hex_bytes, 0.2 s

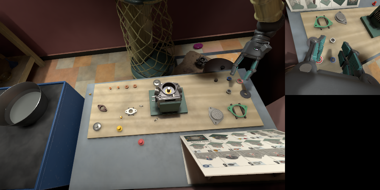R 419 573 401, -37 71 -61, -86 -1 51, 49. Camera 670, -9 87 48, 99 10 0

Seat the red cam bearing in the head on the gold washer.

6C86EC8168678017B18F2
